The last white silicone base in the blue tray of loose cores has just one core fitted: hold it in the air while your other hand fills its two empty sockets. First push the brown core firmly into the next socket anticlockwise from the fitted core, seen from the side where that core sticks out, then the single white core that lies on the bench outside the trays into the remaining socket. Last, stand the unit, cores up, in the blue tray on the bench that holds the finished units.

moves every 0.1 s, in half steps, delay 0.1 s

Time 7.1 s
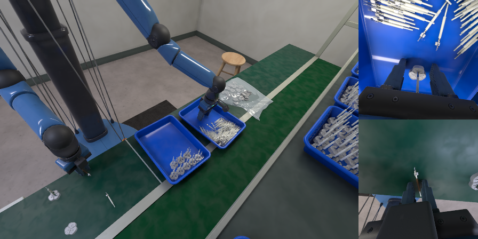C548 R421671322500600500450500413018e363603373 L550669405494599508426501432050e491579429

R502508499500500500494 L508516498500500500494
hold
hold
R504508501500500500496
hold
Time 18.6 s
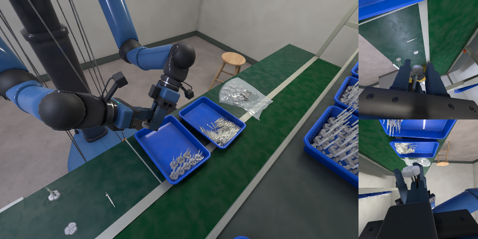C548 R487597338563556554427519565003e393590352 L488606332465576446536458417032e463592420

hold
hold
hold
L502504499500500500490
R504506499
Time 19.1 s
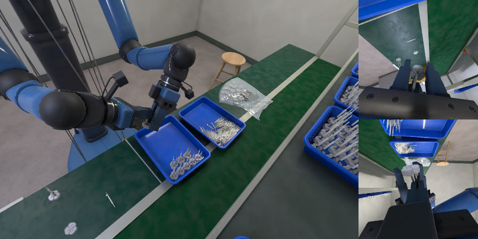C548 R487596338563556554427519565003e393590352 L488606332465576446536457417032e463592420

hold
R503506497
R503508497
R503508497
R503508495
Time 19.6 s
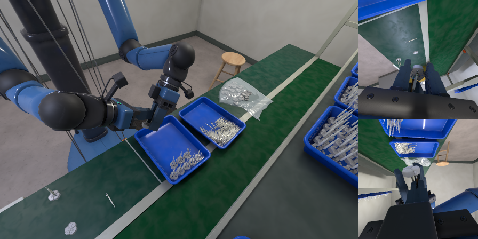C548 R487597338563556554427519565003e393590352 L488606332465576446536457417031e463592420

R500510494
R500512494
R502514493
R501516491 L507500502
R501516489
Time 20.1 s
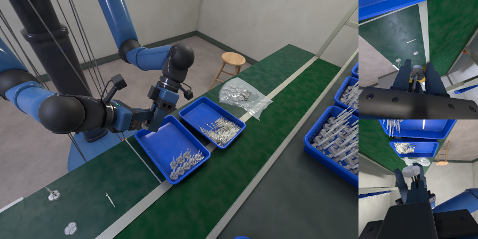C548 R487598338563555555426519565003e393590352 L488607331466577446536458417031e463592420

R499516490
R499516490
hold
hold
R499516490
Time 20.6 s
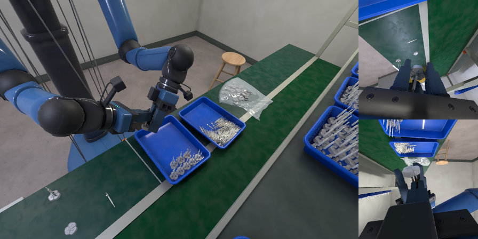C548 R486598337563554555426519565003e392590352 L488607331466577446536458417031e462592420

R498520488
R498520488
R498520488
hold
hold
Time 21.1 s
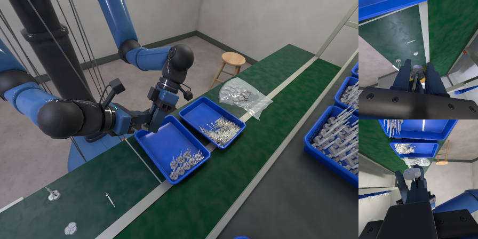C548 R486599337563554555426519565003e392590351 L488608331466577446536458417031e462592420

hold
R503510495497502505504 L508490504499502503504
R504506499
R505502503
R505500503499500503510
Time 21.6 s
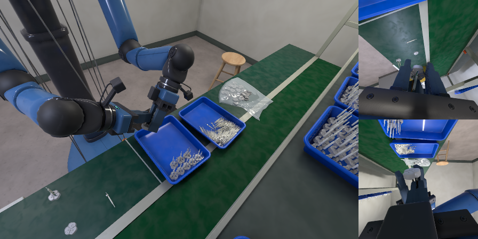C548 R486599337563555555427519565003e392590351 L488607331465577446536458417031e463592420

R505502503500500500507
R501498497 L504504501
R479488475496500499500
R455484452489498499507
R440514433470494497500
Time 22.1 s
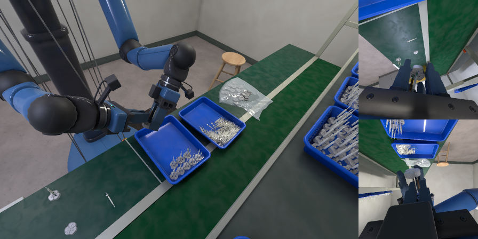C548 R483596334563556553427521565010e391590351 L488606332465576446536457417032e463592420

R439556423448490496514
R448590431438484497500
R458608442437478500503
R463616445434472505500
R463616445434468511504
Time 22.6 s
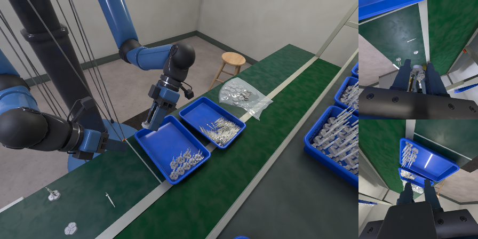C548 R467616316559576528420549535026e383594352 L488606332465576446536457417032e463592420

R461616445435462515500
R459614446439456518503
R459614446440450522500
R464612448441448525500
R480604458448450527500
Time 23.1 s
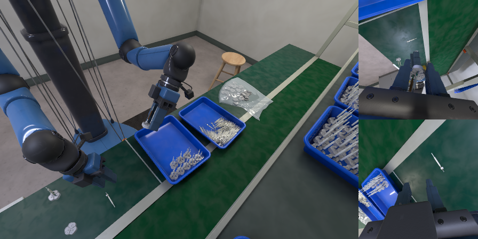C548 R455646301540592499412538470033e378597357 L488606332465576446536457417032e463592420

R498590467458454526500
R509572476467460521500
R512554486476470516500
R510530492489486510500
R506510498497496503500
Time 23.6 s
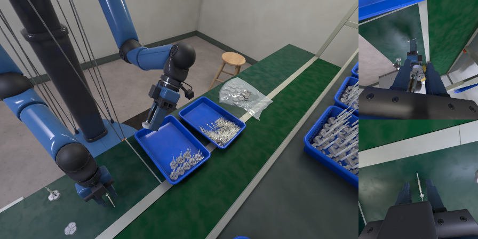C548 R455665294526595480426506433033e382596356 L488606332465576446536458417032e463592420

hold
R504504499
hold
R506504498501500502497
R506508498507500508500
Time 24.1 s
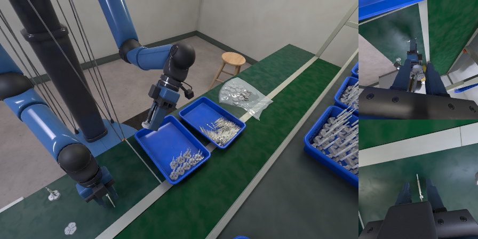C548 R455666294525595480427505432033e383595356 L488606332465576446536457417032e463592420

R506512498511500515500
R507514496518500522493
R507514496521500525500
R507512496518500524495
R507512496515500520494
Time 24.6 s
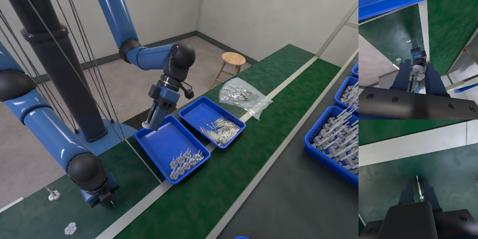C548 R455668293509599493426502433019e393588347 L488606332465576446536457417032e463592420

R507516496511500513500
R507522496506500506500
R507520496
R507514496 L504504499
hold
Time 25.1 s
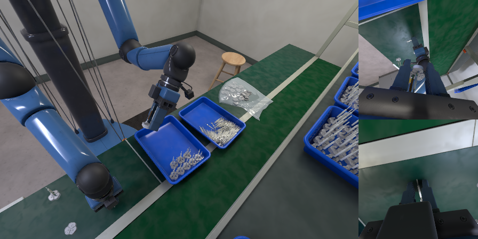C548 R456671293501600500426501433018e405575338 L488606332465576446536457417032e463592420

hold
R505510496501500502493
hold
hold
R508510498
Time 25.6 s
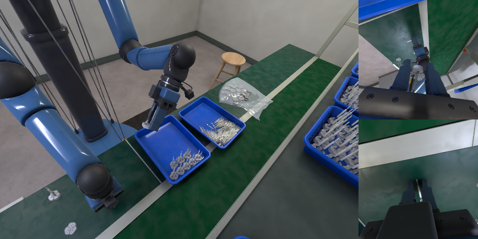C548 R456671293500600500426500432013e405575338 L488606332465576446536457417032e463592420

R508510498500500500496
hold
R508510498500500500497
hold
hold
